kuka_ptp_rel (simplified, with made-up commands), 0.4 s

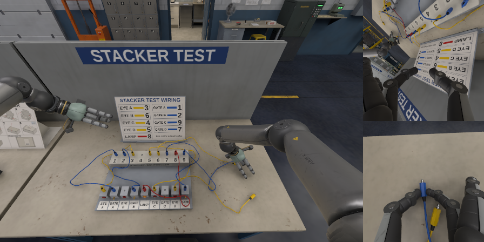R joints 74 17 -129 58 -70 -21 -43, 574 -370 17, 10 -61 -79, -99 -12 -3, 8, tips 0 -14 145, 23 90 139, 0 12 146, -23 102 130. L joints 78 63 -77 68 -69 39 -22, 615 365 314, 22 -73 -65, 61 62 -49, 23, tips 0 21 145, 23 -102 129, 0 -19 147, -23 -99 133. Torso joints 921. Base. Head 0 45. Camera 136 3 790, 70 0 -71, 0 -100 0

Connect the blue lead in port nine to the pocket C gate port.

R: PTP_REL {A1 4.05, A2 1.94, A3 1.61, A4 6.94, A5 -4.57, A6 -0.79, A7 3.22}
R: GRIP(0.0)
R: SET_thumb({thumb_x 0.0, thumb_y -1.8, thumb_z 1.0})
R: SET_index({index_x 0.0, index_y -3.2, index_z 2.2})
R: SET_middle({middle_x 0.0, middle_y 3.8, middle_z 3.1})
R: SET_ring({ring_x 0.0, ring_y -4.3, ring_z 3.7})
L: PTP_REL {A1 -0.11, A2 0.28, A3 0.08, A4 0.23, A5 0.06, A6 0.09, A7 -0.05}
L: GRIP(22.9)
